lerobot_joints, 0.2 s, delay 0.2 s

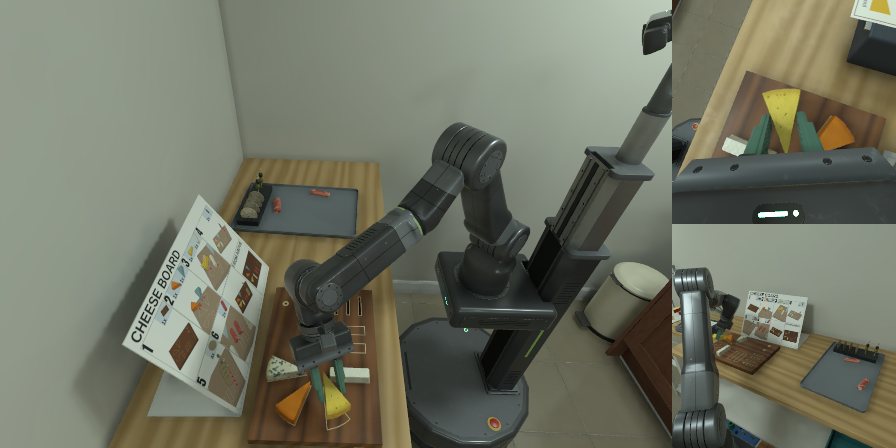R joints -39 46 60 32 69 -86, 518 436 92, -21 46 -86, 91 41 0, 32. Torso joints 412. Base. Camera 516 774 782, 0 -78 -63, -100 -2 2
{"j1.pos": -38.6, "j2.pos": 46.3, "j3.pos": 59.6, "j4.pos": 31.6, "j5.pos": 69.1, "j6.pos": -86.0, "grip.pos": 29, "t1.pos": 411.8, "forward.pos": 0.0, "left.pos": 0.0, "turn_left.pos": 0.0}

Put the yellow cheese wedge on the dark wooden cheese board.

{"j1.pos": -38.7, "j2.pos": 47.3, "j3.pos": 59.6, "j4.pos": 31.7, "j5.pos": 68.5, "j6.pos": -87.1, "grip.pos": 26, "t1.pos": 411.9, "forward.pos": 0.0, "left.pos": 0.0, "turn_left.pos": 0.0}
